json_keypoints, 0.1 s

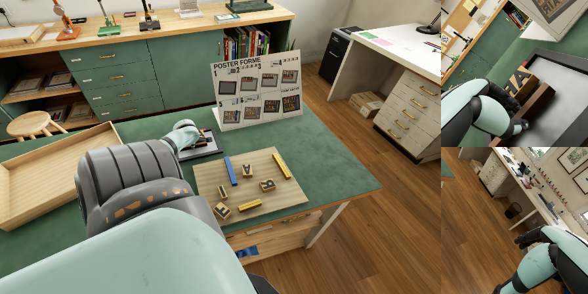R 413 -224 1061, 0 0 -100, 100 0 0, 81, tips 13 -10 103, 18 89 104, 3 90 105. L 222 684 821, 0 5 -100, -30 -95 -4, 8, tips 13 -28 105, 17 -49 105, 3 -48 106. Base. Head 61 46. Camera 48 72 1476, 31 61 -73, 88 -48 -3
{"right": {"points": [413.4, -223.9, 1181.4, 362.9, -224.0, 1061.5, 463.5, -224.0, 1061.3], "thumb": [12.6, -10.3, 103.3], "index": [17.8, 89.0, 104.3], "middle": [3.4, 89.6, 105.3]}, "left": {"points": [222.2, 678.3, 940.5, 218.0, 670.4, 820.0, 226.4, 697.2, 821.2], "thumb": [12.9, -27.9, 104.5], "index": [17.4, -48.9, 105.2], "middle": [2.9, -48.3, 105.6]}, "base": [0.0, 0.0, 0.000], "head": [1.070, 0.806]}

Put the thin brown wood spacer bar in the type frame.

{"right": {"points": [413.4, -224.0, 1181.5, 362.9, -224.0, 1061.6, 463.5, -224.0, 1061.5]}, "left": {"points": [222.1, 678.3, 940.1, 217.6, 669.2, 819.5, 226.7, 698.2, 820.8], "thumb": [13.0, -27.4, 104.4], "index": [17.4, -50.9, 105.2], "middle": [2.9, -50.3, 105.6]}}
